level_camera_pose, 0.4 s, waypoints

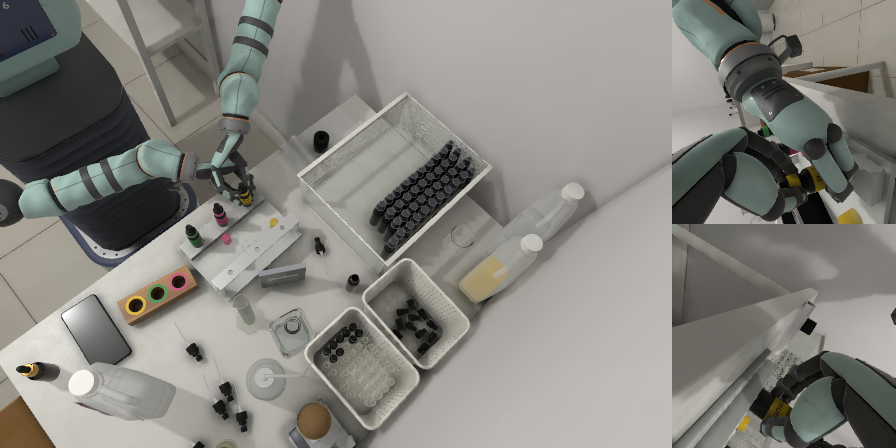R -119 882 429, 68 30 -66, 70 0 72, 17, tips 12 21 105, 20 51 105, 7 50 105. L -124 842 427, 49 62 -61, 78 -1 62, 12, tips 15 -26 104, 20 -50 105, 4 -51 106. Base. Camera 928, 9 92 38, 100 -9 0
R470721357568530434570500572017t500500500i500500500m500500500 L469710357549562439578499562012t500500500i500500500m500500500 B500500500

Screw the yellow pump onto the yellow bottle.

R470721358568531434570500572002t501532487i498487495m498486493 L469710357530562427592500538000t499474488i498512495m500516492
